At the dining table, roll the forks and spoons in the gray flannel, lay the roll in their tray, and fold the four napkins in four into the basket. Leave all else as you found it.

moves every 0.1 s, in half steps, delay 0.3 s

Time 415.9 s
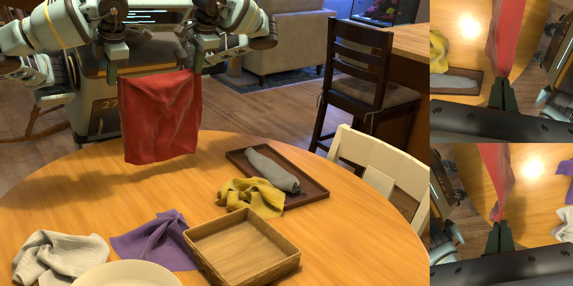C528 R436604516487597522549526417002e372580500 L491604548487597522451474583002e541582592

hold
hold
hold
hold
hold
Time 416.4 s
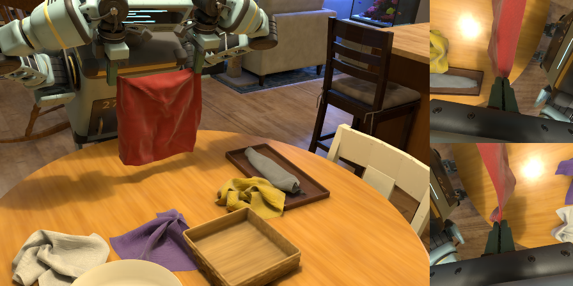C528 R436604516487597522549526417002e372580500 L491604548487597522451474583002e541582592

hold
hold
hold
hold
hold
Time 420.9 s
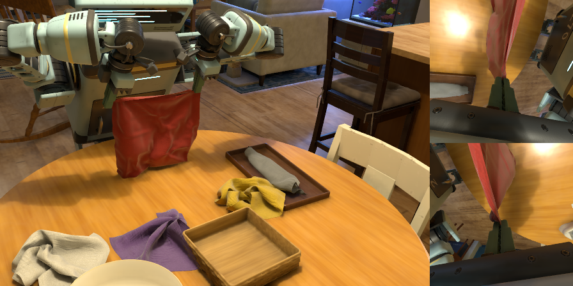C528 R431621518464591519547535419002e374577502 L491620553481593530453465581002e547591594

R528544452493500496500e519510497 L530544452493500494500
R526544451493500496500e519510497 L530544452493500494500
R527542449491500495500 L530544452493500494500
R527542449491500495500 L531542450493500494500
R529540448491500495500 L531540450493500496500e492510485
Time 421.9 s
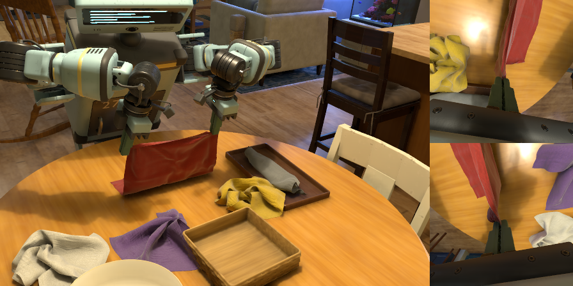C528 R447644492471596508550522416002e386587498 L506644527488598519451478584002e545600587

R526526451491500493500 L530526452491500493500
R523520456491500495500 L526520459491500493500
R517516467493500496500 L519516468
R513512477 L517512478497500497500
R506506485 L510506486
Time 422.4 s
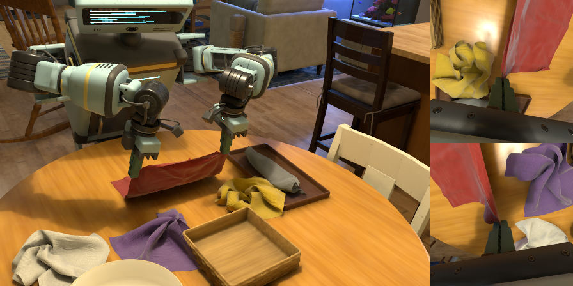C528 R454652479476597500550513414002e392592498 L514652514493599511450487585002e542604581

R502502492498500499500 Le496492499
hold
hold
hold
hold
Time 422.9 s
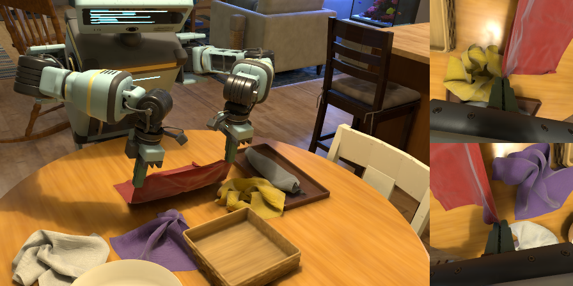C528 R457655474478597498550509414002e395594498 L517655509495600508450490586002e540605579

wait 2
R495498509498500499500 L497498510499500498500
R488494520496500499500 L493494519497500497500
R483492531495500496500 L486492527495500496500
R480492536495500496500e465480499 L485492533493500496500
R479496538493500496500e465478500 L482494534493500494500
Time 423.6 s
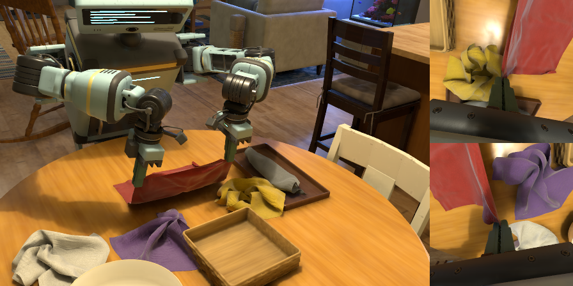C528 R457655475478598496551508414002e395594498 L516655510496600507450492586002e540604580

R479498540493502496500e466480501 L482496534493500494500
R477500539493502496500 L482500534495500496500
R477502537493500496500 L482502534495500496500
R480506536493500496500 L480508534495500496500
R480510536493500496500 L479512531
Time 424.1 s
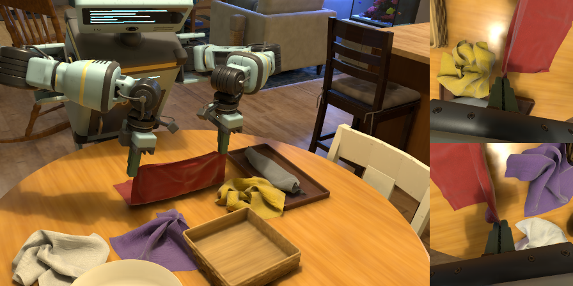C528 R452653484481598491551501414002e386589497 L512653518499600502450498586002e546602586

R480514534493500496500 L481514532496500499500
R480520534493500496500 L481518530
R480522534493500496500e481494501 L479520530497500497500
R481522532493500496500e485494502 L478522527497500497500
R481522532493500496500e485498500 L478524527497500497500e504500507
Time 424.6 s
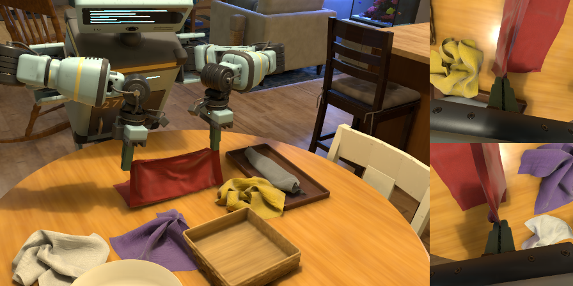C528 R446656494486597483550492414002e378587497 L506656527502600496450504586002e550603591

R483524531493500496500e488502499 L478526527
R484526529493500496500e492504498 L479526523498500499500
R484528527493500496500e494502498 L477530523496500499500
R485528525493500496500 L476532520
R487530523493500494500 L476534518
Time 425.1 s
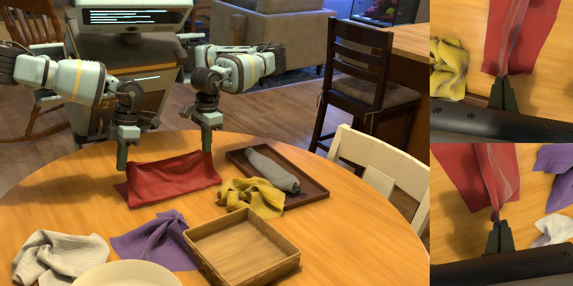C528 R441662503490597476550484415002e375587497 L500662534504600494450507586002e551604593

R487532523493500494500 L477534516498500499500
R488532521493500496500 L477536516
R488532521495500496500 L479536515499500498500
R490534522495500496500 L479536515
R490536520495500496500 L479536515
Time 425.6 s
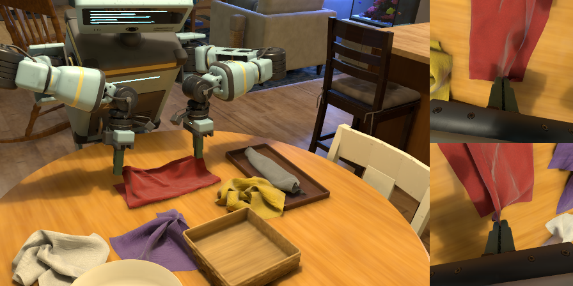C528 R437670509494595469549476416002e374589497 L494671539505600491450510586002e551608592

R491536518494500498500e522512496 L486536515
R494528513494500498500 L504530516
R496518507 L521520514
R499510504 L530510512
R499506502 L528502512e517496528
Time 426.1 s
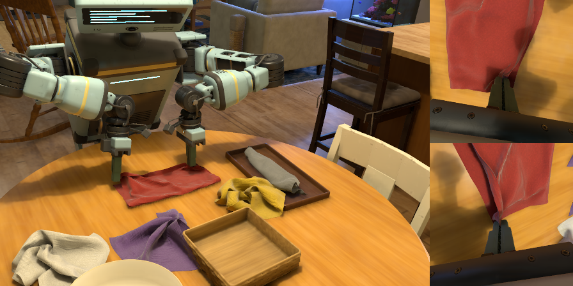C528 R434679514497593464548470418002e378592495 L489681544506599491450510586002e550613590

L523500508e514494523
R500502500 L517500505e508496515
R500502500 L509500505
L506500502
hold
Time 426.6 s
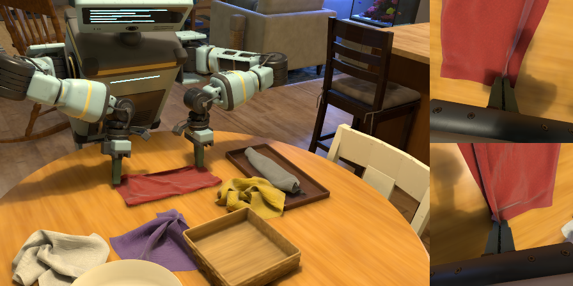C528 R434682515497593464548469418002e380594495 L496683547505599491450510586002e554613596

hold
R500488494499506498500
R504474487497514497500
R508460479497522497500
R513454477495528495500
R514456473495532495500
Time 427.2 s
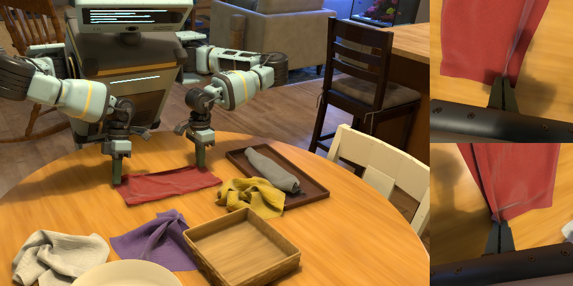C528 R435681515498593464547469417002e380594495 L496683547505599491450510586002e555613597

R515458469495532495500
R516460465496534493500e498480508
R516462465496534493500e500480508
R515466463498534493500e502486507
R515470463498536493500e505490505
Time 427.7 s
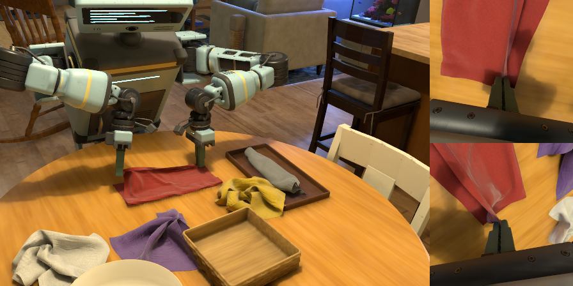C528 R438670509493592462524464410002e379589497 L496682547505599491450510586002e555613597

R511476468496536493500
R507482475493534494500
R497494489487530494500e511504499
R489508503478524496506e516516494
R481522515476518497500e524516496
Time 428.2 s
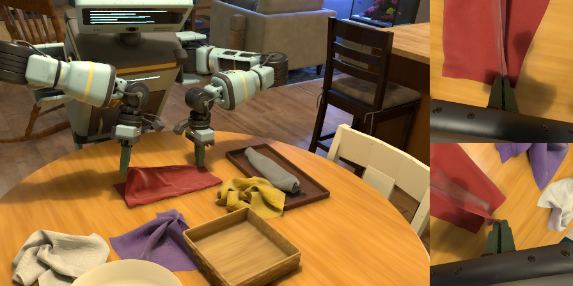C528 R444663501489592463494462408003e381586498 L496682546504599490450511586002e555614597

R477532523476516497500e531510500 L506506508
R476536527480512498500e535512501
R478538527484510500500
R478540527490508499500
R480542526496504499506
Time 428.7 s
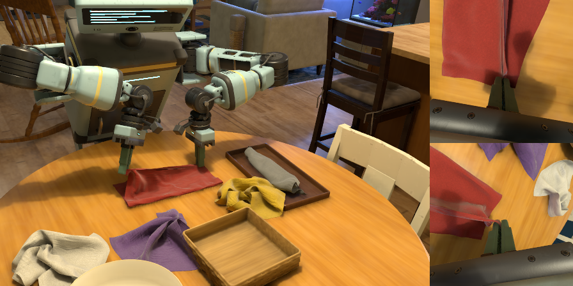C528 R442666503485587453476451416003e387589498 L496682546504599490450511586002e555614597

R483538522
R486534519
R490526514
R493520510
hold
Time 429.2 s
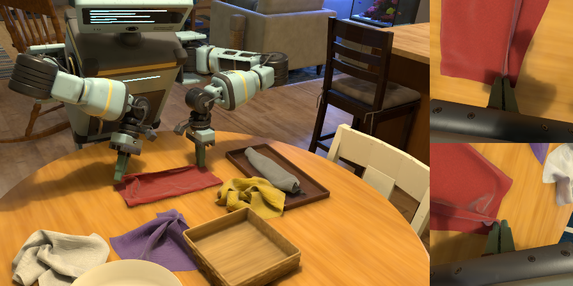C528 R437677511483582446471443423002e394594497 L496682547505599491450510586002e555613597

R498504501
hold
hold
R505488491504496501500
R509476482508490502500
R513466475512486503500
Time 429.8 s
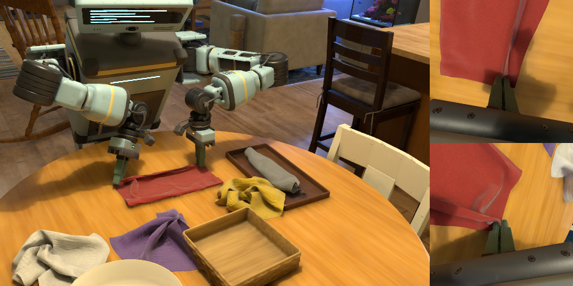C528 R435681514483582446470443423002e396598497 L496683547505599491450510586002e555613597

R514462471515484504500e454470500
R517460467517482505500
R518460464517482505500
R519462462517480505500
R520464460517476505500
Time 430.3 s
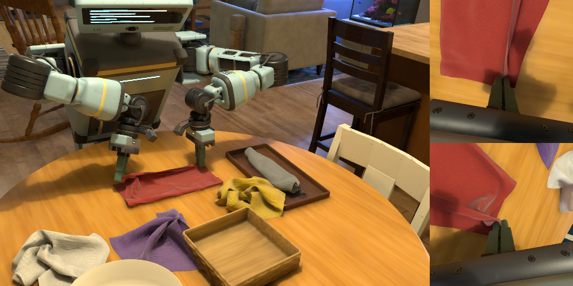C528 R438675509486586451479449416002e388593496 L496682547505599491450510586002e555613597

R520466458517474507500
R518468457515472506500
R512476466513472506500
R503486476509474505500
R491506495501476502500e484500500
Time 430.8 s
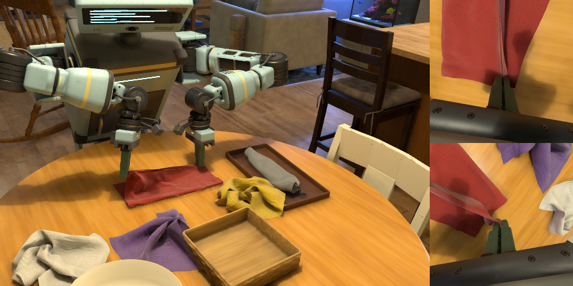C528 R444666500491593465501465407003e379590496 L496682546505599490450511586002e554613597

R481524515494478500500
R475534524490482499500
R474538528492484498500
R478542527494486498506
R480544528496486499500
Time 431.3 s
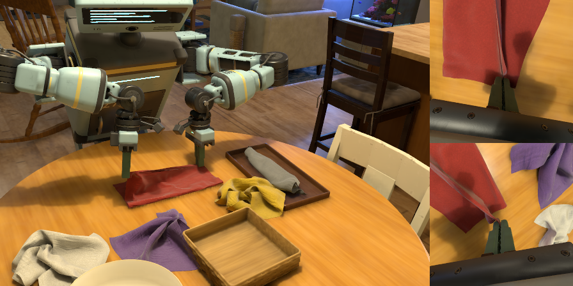C528 R445665498497595469525471408002e375591495 L496682546504599490450511586002e555613597

R483540524496488499500
R486536521499490498500
R489528516499494498500e501508498
R493520510500496500500
R496510505500496500500
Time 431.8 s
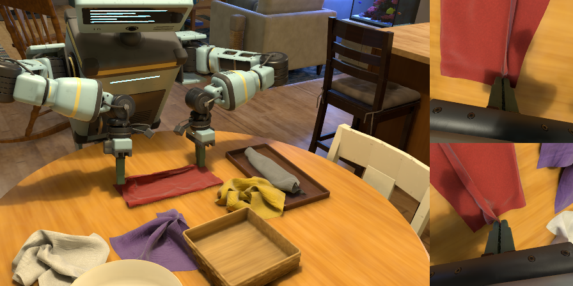C528 R440676505503593464537465414002e373596494 L496682547505599491450510586002e555613597

R498504501500498500500
hold
hold
R499500502500500500518 L499500502500500500518
R499502502
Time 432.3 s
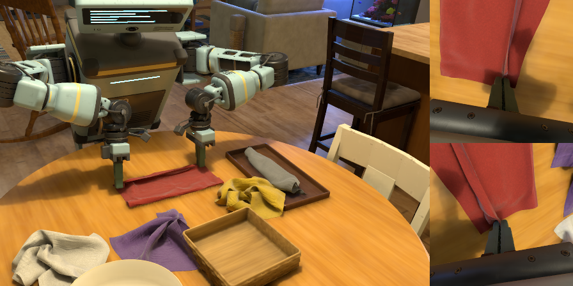C528 R438680508506593464540465415002e372598493 L496683547505599491450510586002e555614597

R497502503501498498500 L499500504
R497502503503498497500 L499500504
R497502503 L499500504
R497502503501500498500 L499500504
R499500502501500498500 L499500504
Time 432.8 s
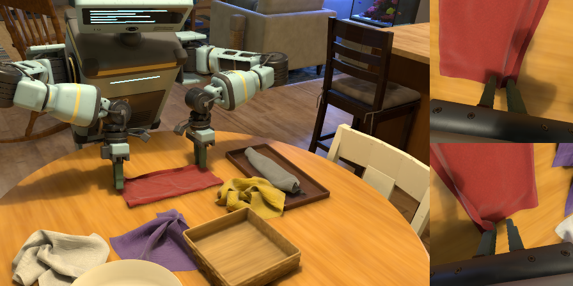C528 R438681508506593464540465415020e372598493 L496683547505599491450510586020e555614597

R499500502
hold
hold
hold
R498500506508496500500 L497500503502500501500
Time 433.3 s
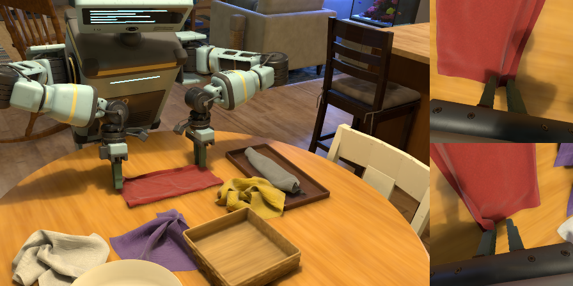C528 R437681509508593465540465415020e370599493 L496682548505599491450510586020e555614597

R499502512514490502500 L494500507503500503500
R504504516518488503500 L494502507505500504500
R510504517522490504500 L494502507505500504500
R515504519520492503500 L494502507505500504500
R517504519516494502500 L493500509
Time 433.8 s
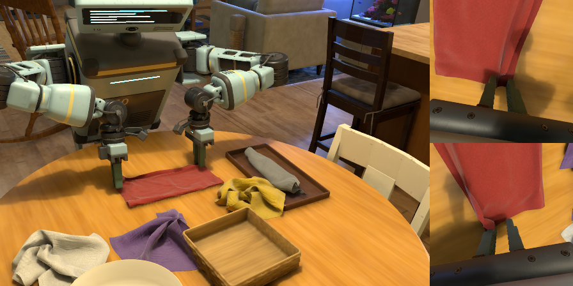C528 R437681511509596472544471415020e368599493 L495682549504600493450508586020e555614597

R509504521515496504500 L493500510506500502500
R498504522517496507500 L492500512505500504500
R491504524513498506500 L490500512505500504500
R487502525511500505500 L492500514
R485502525509500505500e499494502 L492500514502500501500
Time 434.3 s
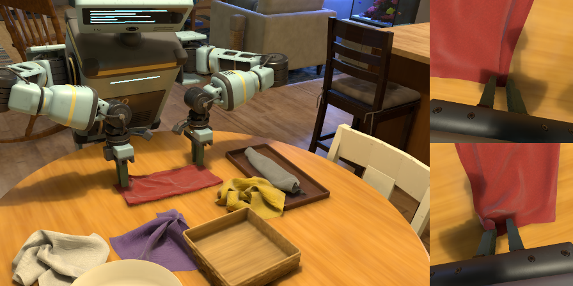C528 R440682516506599489550487414020e369601493 L494683551502600498450503586020e555614597

R483502522507500504500e498496501 L492500512
R486500519505500504500 L493500510
R488500513503500503500 L495500509
R489502509504500501500 L496500507
R492500508504500501500 L496498505
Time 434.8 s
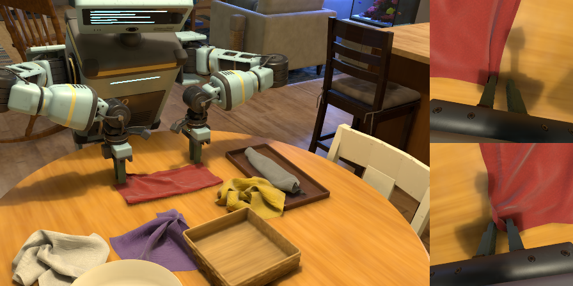C528 R436683522501600498550497414020e369601493 L491683555500600500449500586020e555615597

hold
R499500502 L499500502
hold
hold
R494480500 L499482504500502500500
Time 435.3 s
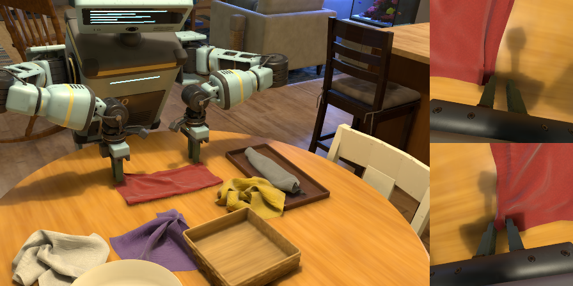C528 R434683524500600500550500414020e368602493 L490683556500600500450500586020e555615597

R487460501 L500462506500506500500e500474506
R486458498 L503456505502516501500e502468509
R487468496500502500500 L506462500502526501500
R489478495500504500500 L508472492502532501500
R491484493500504500500 L513476485501534502500
R493488496499504502500 L516480480501536502500
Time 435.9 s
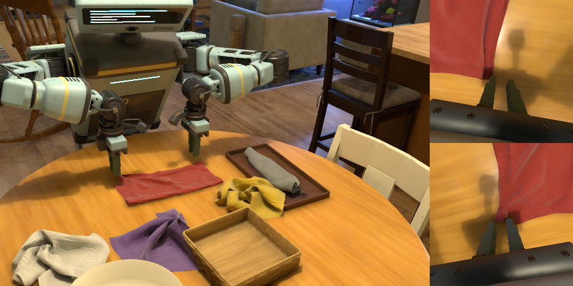C528 R432677524500600500550500414020e364599494 L490676557500600500455500589020e555610598

R495490496499504502500 L519482476500536500500
R495490496500504500500 L520486472500536500500
R493492496500504500500 L519488470501534502500
R493494496500504500500 L519490468501534502500
R495494496500504500500 L521492469500534500500e497494495
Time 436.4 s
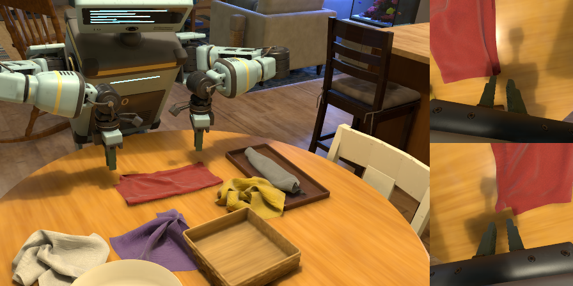C528 R430672523500600500547500412020e361597495 L494670553499600501485499599020e555609600

R495494496500504500500 L519494468500534500500
R493494496500504500500 L517496469502536501500
R493496496500504500500 L516500471502536501500
R493496496500504500500 L516502473499534502500
R493494496500504500500 L514502473498534501500
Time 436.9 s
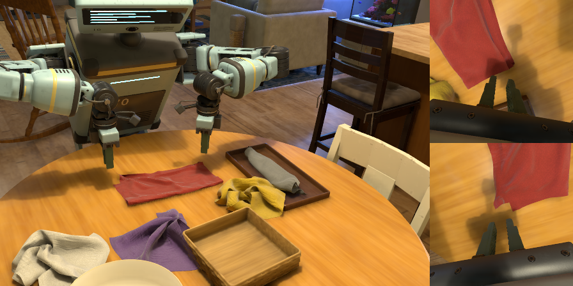C528 R428670522500600500544500410020e358596495 L500667545498600502516498599020e555608598

R493494496500504500500 L514502473498534501500
R493496494500504500500 L512504472499534502500e494500490
R493496494500504500500 L512506472499534502500
R491496493500504500500e488492505 L512506470500536500500
R491496493500504500500 L512506470500536500500
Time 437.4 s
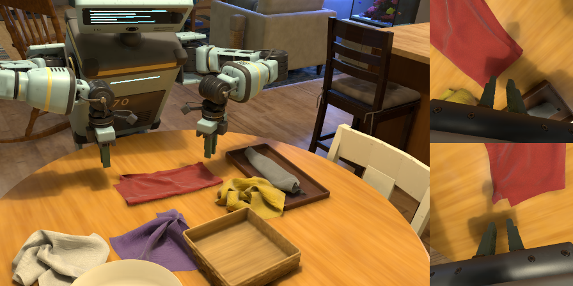C528 R426669521500600500541500409020e355596496 L504668538498600503547498588020e554610596

R493496494500504500500 L511510470499534502500
R493498494500504500500 L511512470499532502500
R493498494500504500500 L509510474499530502500
R493498494 L508510477499526502500
R495500495500502500500 L507508483500520500500
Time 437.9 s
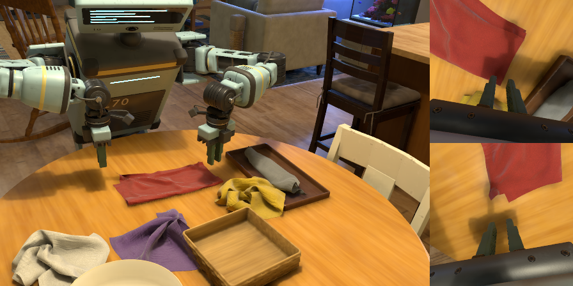C528 R424668519500600500537500407020e352595497 L507670530497600504573499568020e551612592

R497500497 L504506487500514500500
L502504492
hold
hold
hold
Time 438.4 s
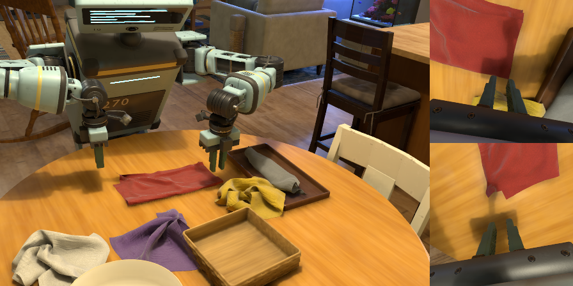C528 R423668518500600500535500406020e350596497 L509672524497600505586500551020e549614588

R511500505500508500503 L500500500500500500503
R523500513500518500500
R534500518500526500500
R540500520500530500500
R544500523501534498500
R547500524501534498500e559482498
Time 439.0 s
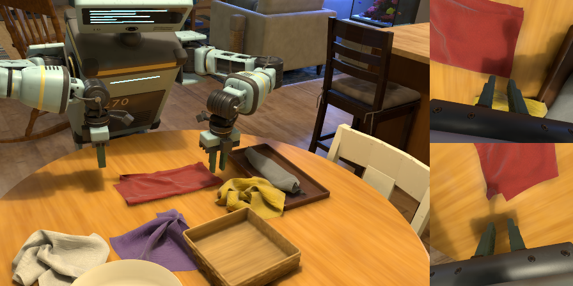C528 R425667519500600500529500404023e353595497 L509672524497600505586500551023e549614588

R547500524499532498500
R547500524498534499500
R549500524500534500500
R550500522501534498500
R550500522501532498500
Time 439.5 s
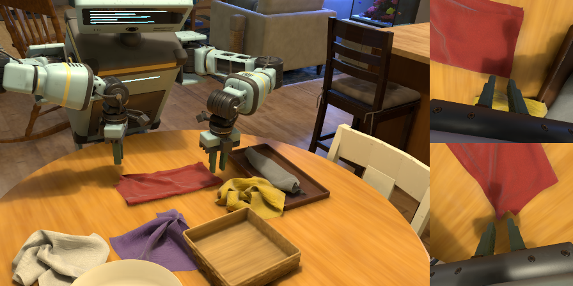C528 R437667525501600499500499400023e368591496 L509672524497600505586500551023e549614588

R551500525499532498500e559488510
R554502523499532498500e562484515 L500502500
R554502523499534498500
R556504524501534498500 L499504502
R556506524501532498500 L499504502
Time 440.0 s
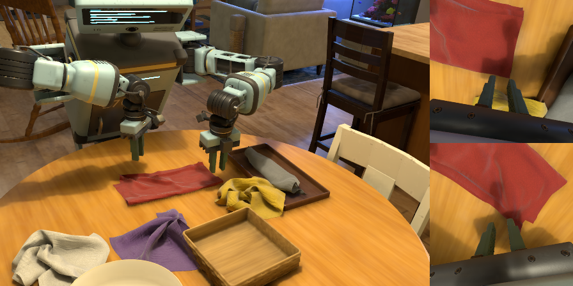C528 R449668531501600498472499404023e385589497 L509672524497600505586500551023e549614588

R558506522499532498500 L500506500
R560506523499532498500 L500506500
R559510525499534496500e561502527 L500506500
R561512525499534496500e562500532 L500506500
R566514525501532498500e565506535 L498508501
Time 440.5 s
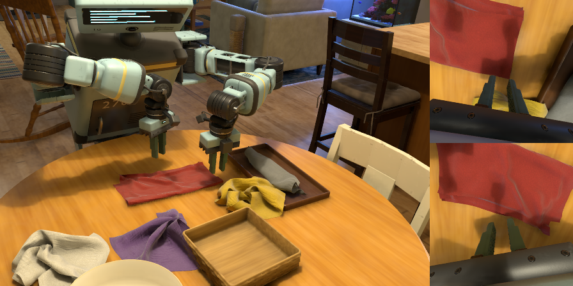C528 R465669538502600497441498419023e401588502 L509673524497600505586500551023e549615588

R566518525501528498500 L498510501
R558526522501522498500 L499514502
R549528518501518498500 L500514500
R540524513501514498500 L499512502
R528518510501510498500 L499508502
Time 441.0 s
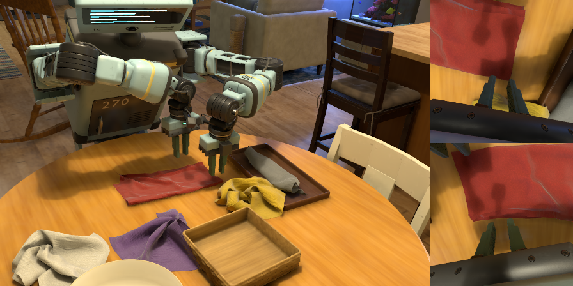C528 R482672545502600496420499440023e418589511 L509675524497600505586500551023e549616588

R515510506 L500504500
R504504501
L498500499
hold
R500500500 L500502500
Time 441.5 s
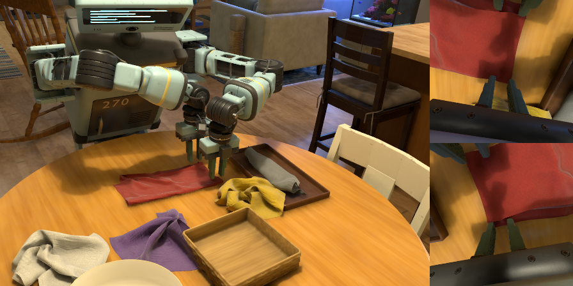C528 R491678549502600496414500450023e427595515 L509678525497600505586500551023e549617588

R502506501 L500508500
R502514501 L500514500e500500500
R502520501 L500518500
R501520502 L500520500
R503520503 L499520502
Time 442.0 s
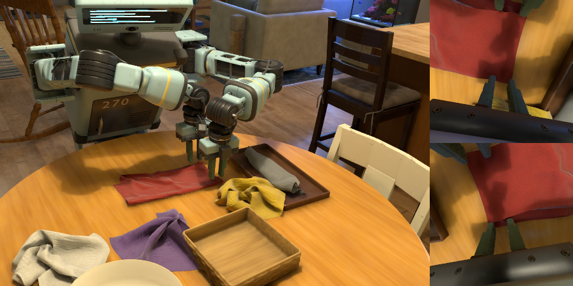C528 R491678549503600496414500450023e427595515 L509679525497600505586500551023e549618588

R504518501 L499518502
R502512501498500499497 L500514500498500499497
R500508500498500499509 L500512500
R500506500 L500506500500500500490
hold
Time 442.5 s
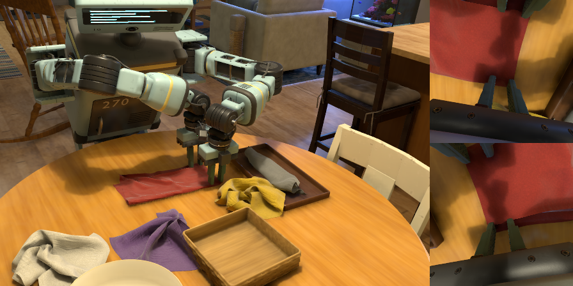C528 R492684549503600496414500450023e429598516 L509683525497600505586500550023e549619588

L500506500502500501510
hold
hold
hold
hold
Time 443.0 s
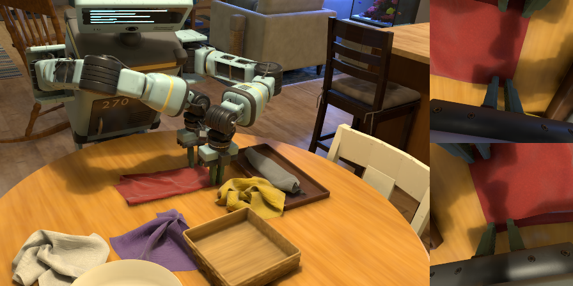C528 R492684549503600495414500450022e429598516 L509684525498600505586500551016e549620588

R498506499501500502495 L500506500499500502495
hold
R500506500500500500495 L502506501500500500495
Re505496505 L500506500500500500495
R499506498499500502496
L500506500501500502496
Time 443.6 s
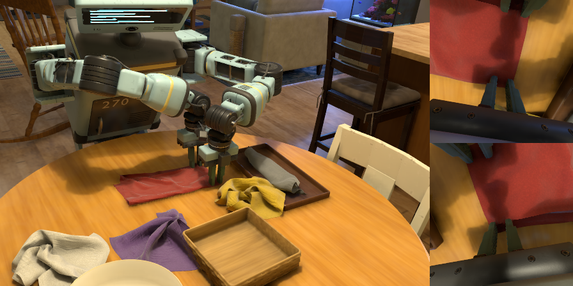C528 R492684549503600495414500450017e429599516 L509684525497600504586500551017e549620588

R498506499500500500497
L498506499500500500497
hold
hold
R498506499501498502497
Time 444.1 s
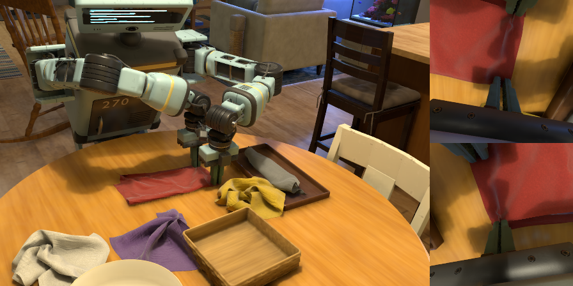C528 R493684549503600495413500450002e429598516 L509684525497600505586500551007e549620588

hold
hold
R498506499500500500504
hold
hold
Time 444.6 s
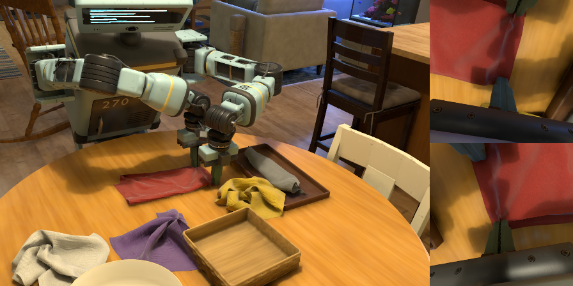C528 R492684549503600495414500449002e429598516 L509684525498600504586500551000e549620588

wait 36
L498500501
L498496501
L498492499
L500488500
L500488500
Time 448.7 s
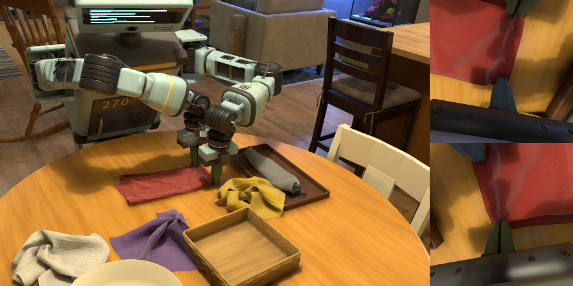C528 R492684549504600495414501449002e429598516 L508684525498600504586500551000e549620588

L500492500
L500496500
hold
hold
hold
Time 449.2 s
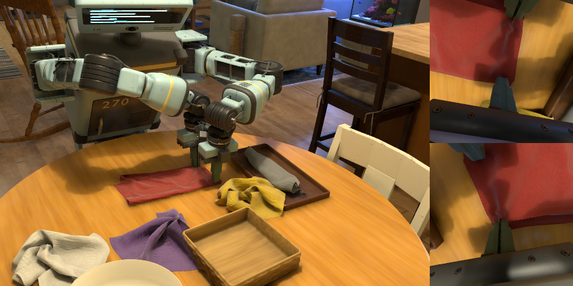C528 R492684549503600495414501449002e429598516 L508682525497600504586500551000e549619588

L498500499500500500530
L497498497
L493496496
L493496496
L494496498
L496498499
